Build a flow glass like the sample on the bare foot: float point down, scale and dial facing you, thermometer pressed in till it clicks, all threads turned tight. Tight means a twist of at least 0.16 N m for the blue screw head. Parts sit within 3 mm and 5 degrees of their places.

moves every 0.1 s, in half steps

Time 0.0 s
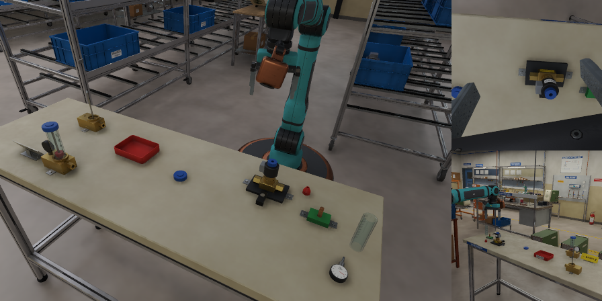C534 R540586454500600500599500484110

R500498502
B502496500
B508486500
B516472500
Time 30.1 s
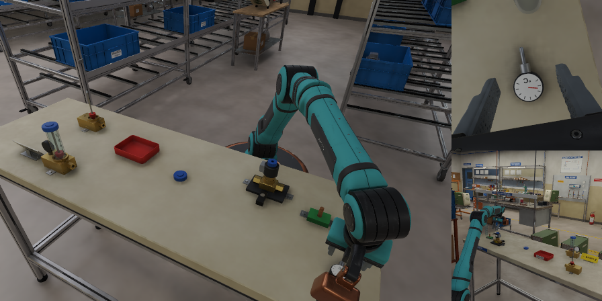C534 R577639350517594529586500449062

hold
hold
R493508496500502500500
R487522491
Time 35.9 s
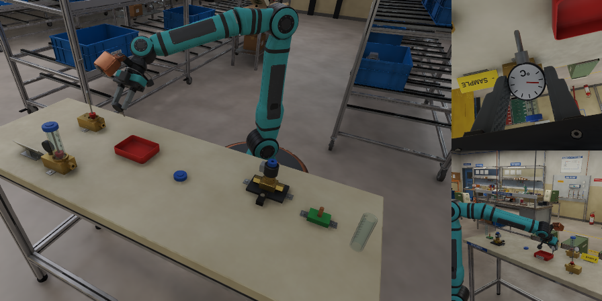C534 R406619491467570437589500454038

R366486618477498514500
R368484615477498514500
R369488611475498515500
R372490600473500515500
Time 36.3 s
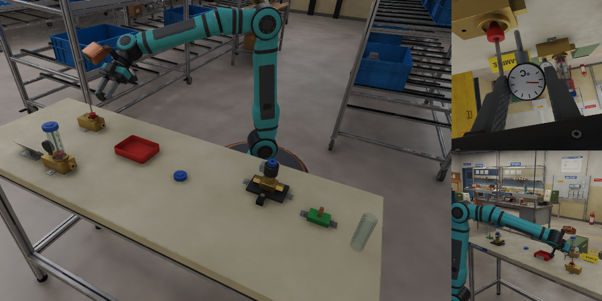C534 R385617509463559428589501455038

R383500568467498516500
R399512531465498517500
R422526493465498517500
R443532469471500515500
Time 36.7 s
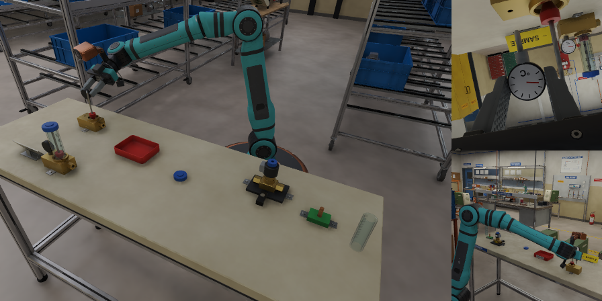C534 R369620513460542418590500456038

R465530466480500511500
R481524474
R493514487495500503500
hold
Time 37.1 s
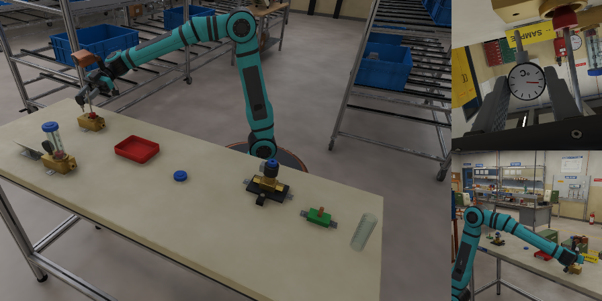C534 R365624509459535416590501456038

hold
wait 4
R506496500
hold
hold
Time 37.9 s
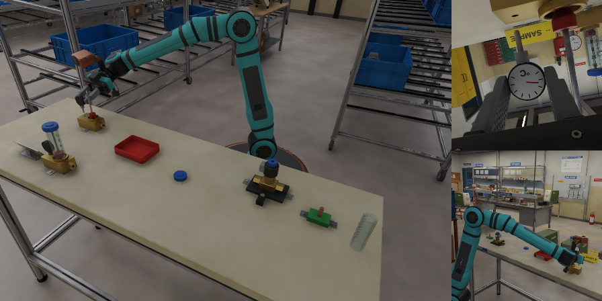C534 R366624509459534416590501456038

hold
hold
R502500501
R502504500
R502512500
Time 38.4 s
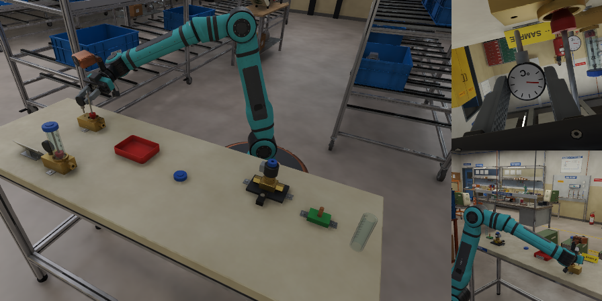C534 R366625509459534416590501456038

R502518500
R502522501
R504526501
R504528501
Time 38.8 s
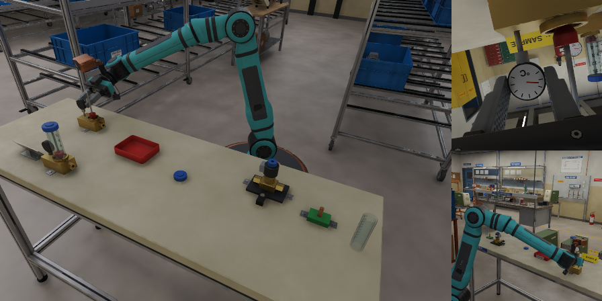C534 R366628509458534416590501456038

R502528501
R502528501
R502532501
R502526501
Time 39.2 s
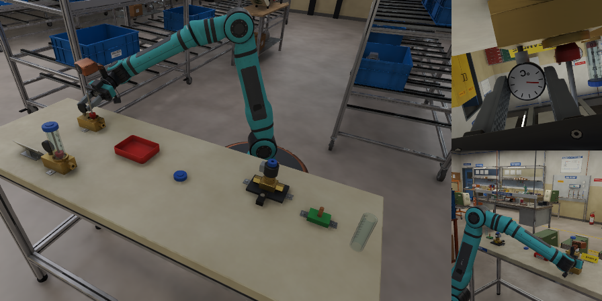C534 R366632509458533415590501456038

R502526500
hold
hold
hold
